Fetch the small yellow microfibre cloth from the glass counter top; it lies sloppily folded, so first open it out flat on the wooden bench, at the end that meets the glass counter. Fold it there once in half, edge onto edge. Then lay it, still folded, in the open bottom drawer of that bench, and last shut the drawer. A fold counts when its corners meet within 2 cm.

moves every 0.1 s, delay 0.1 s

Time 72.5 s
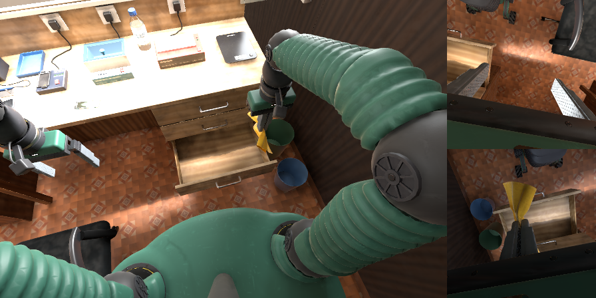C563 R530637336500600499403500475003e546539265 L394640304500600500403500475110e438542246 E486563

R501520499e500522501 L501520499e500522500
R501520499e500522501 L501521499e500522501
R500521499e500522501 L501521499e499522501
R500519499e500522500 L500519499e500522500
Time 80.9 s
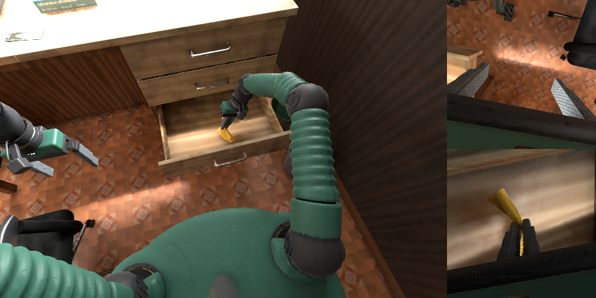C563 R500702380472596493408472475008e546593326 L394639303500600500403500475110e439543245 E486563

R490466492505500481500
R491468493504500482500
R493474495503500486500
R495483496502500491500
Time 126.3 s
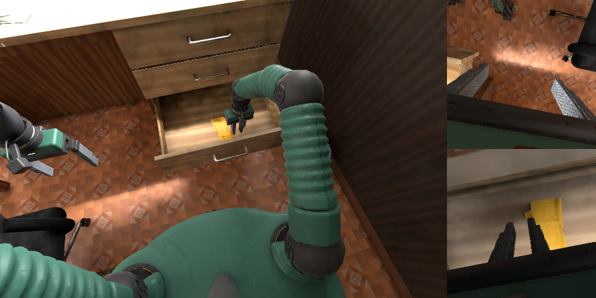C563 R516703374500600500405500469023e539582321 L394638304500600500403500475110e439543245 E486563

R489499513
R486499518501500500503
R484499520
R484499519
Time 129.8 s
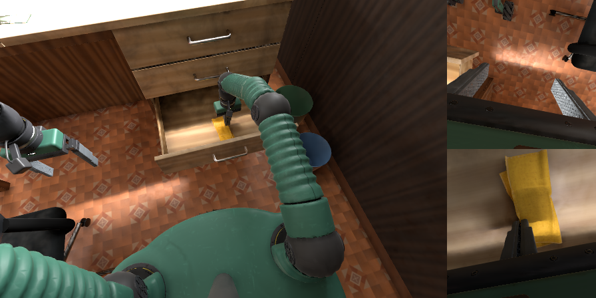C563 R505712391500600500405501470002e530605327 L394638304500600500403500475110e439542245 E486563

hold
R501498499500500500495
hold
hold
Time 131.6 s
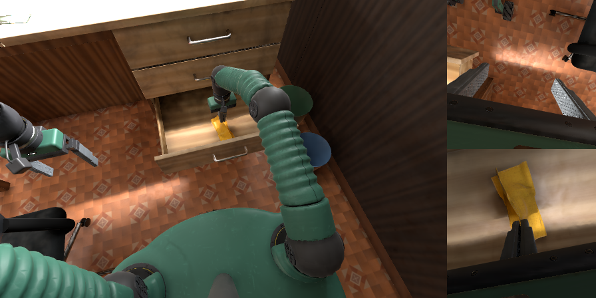C563 R497701388501600501406501467002e527596325 L394639304500600500403500475110e439542245 E486563

R483489493
R489492495499498500500
R495495497
hold
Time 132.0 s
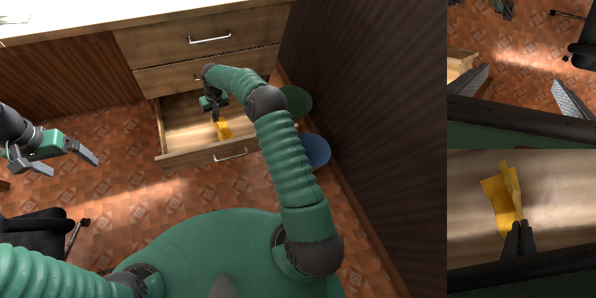C563 R491697386501600500407501463002e525595324 L394639304500600500403500475110e439543245 E486563

hold
hold
hold
hold
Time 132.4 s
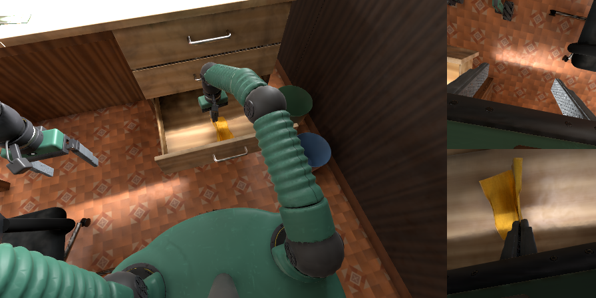C563 R491697385501600500407501463002e525595324 L394639304500600500403500475110e439543245 E486563

hold
hold
hold
R497500498501499500500
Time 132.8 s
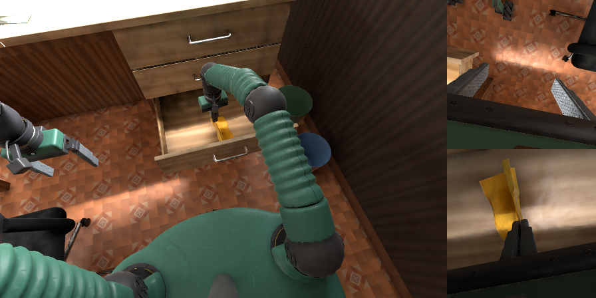C563 R491697385501600500407501463002e525595324 L394639304500600500403500475110e439543245 E486563

R492502496502498498500
R486506494503497496500
R481509492503496495500
R478512491502497495500
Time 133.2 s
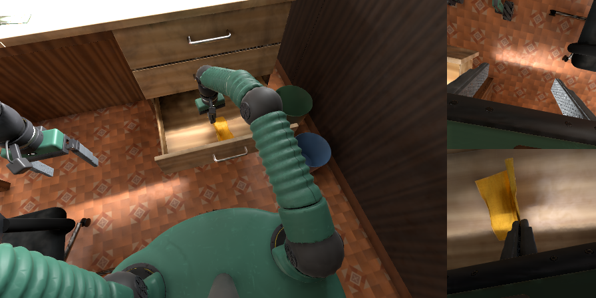C563 R486699384504600503408505461002e519597322 L394639304500600500403500475110e439543245 E486563

R477514491502498496500
R478515492
R480516493501499499500
R485516494
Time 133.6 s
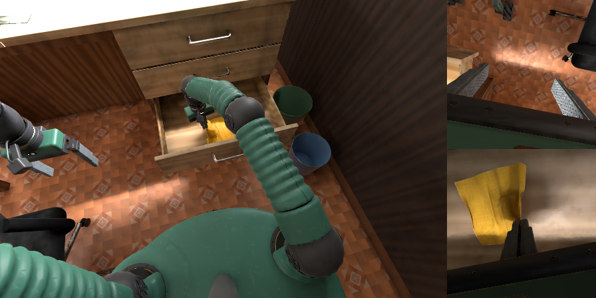C563 R477706380509599505410510459002e511604320 L394639304500600500403500475110e439543245 E486563

R491515495
R496512497
R500509499500500501514
R503507500500500501506
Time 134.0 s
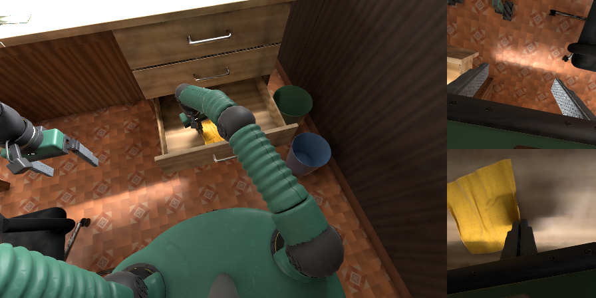C563 R473712379510599505410511458002e509608320 L395639304500600500403500475110e439543245 E486563

R503504500501500501510
hold
R501498500500500500500
R501498500
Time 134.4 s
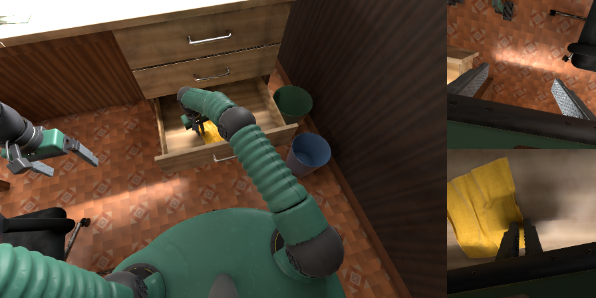C563 R474714379509599505410510458012e509609320 L394639304500600500403500475110e439543245 E486563

R501498499
R501493499
R501487500500500500503
R505481500
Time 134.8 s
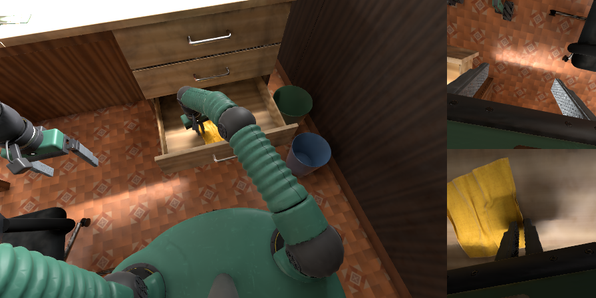C563 R474713379509599505410510458014e510608320 L394639304500600500403500475110e439543245 E486563

R511478499500500501500
R521478500499500502500
R531479500498500503504
R538481501498500504500
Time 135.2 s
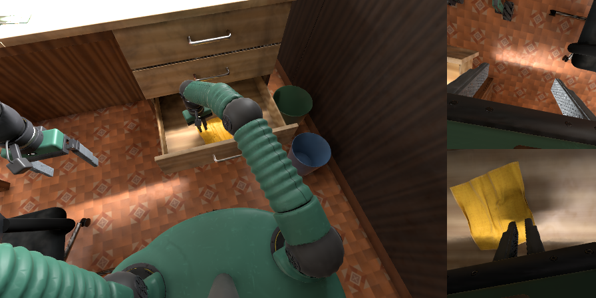C563 R480705379507600504410508458018e516596321 L395639304500600500403500475110e439543245 E486563

R541482501498500504500
R541483501498500504500
R538484501498500503503
R529488501498500502500
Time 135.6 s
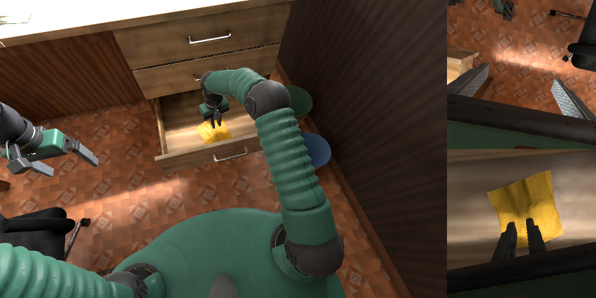C563 R496698380501600502409502458021e529586321 L394639304500600500403500475110e439543245 E486563

R519492500
R509495499499500501500
hold
hold
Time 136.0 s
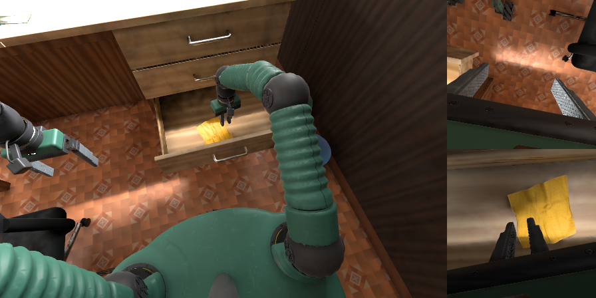C563 R503695380499600501409500458022e533584321 L394639304500600500403500475110e439543245 E486563

hold
R501503502
R502508504500500500497
R502516508500499499500
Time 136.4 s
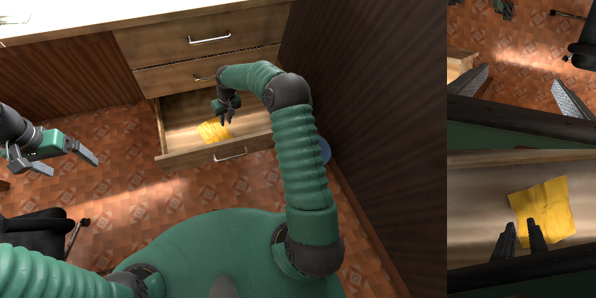C563 R503696381499600500409500458022e533586322 L394639304500600500403500475110e439543245 E486563

R503522511
R503525512500499500500
R503525511500499500500
R501522508
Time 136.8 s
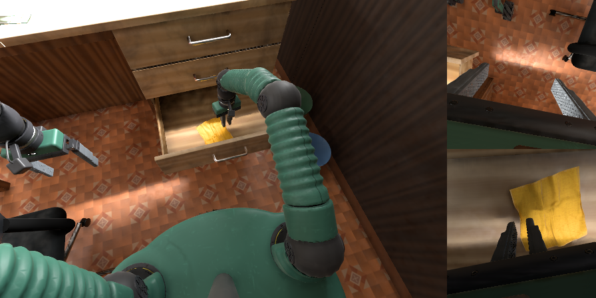C563 R504706385500600499410500456019e532597326 L394639304500600500403500475110e439543245 E486563

R500518505
R500513502501500500497
R501509500
R500505500
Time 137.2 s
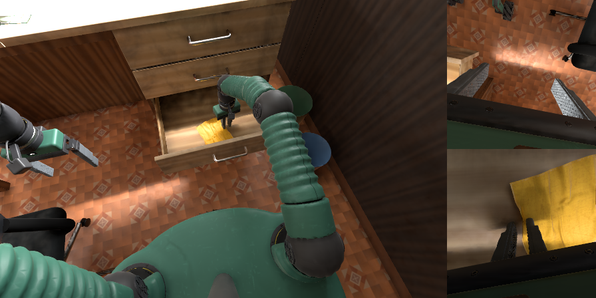C563 R504713387501600500410500456016e531603327 L394639303500600500403500475110e439543245 E486563

R500502500
hold
hold
R500498499500500500493
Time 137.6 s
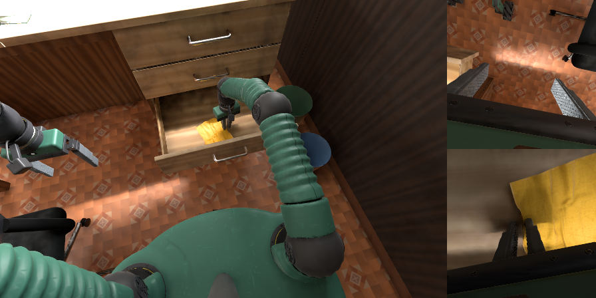C563 R504715387501600500410500456016e531604327 L394639303500600500403500475110e439543245 E486563

hold
hold
R501499500500500500495
hold
